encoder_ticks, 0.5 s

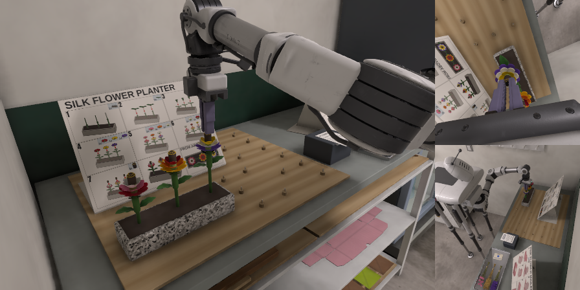R joints -99 106 72 98 71 104 -83, 568 352 231, 1 0 -100, -98 19 -1, 7. Torso joints 616. Base. Camera 73 671 443, 75 -52 -40, -58 -81 -4
924,3257,2864,3160,2856,3237,1103,7,616,0,0,2048

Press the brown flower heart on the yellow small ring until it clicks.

914,3276,2843,3149,2833,3259,1111,9,615,0,0,2048
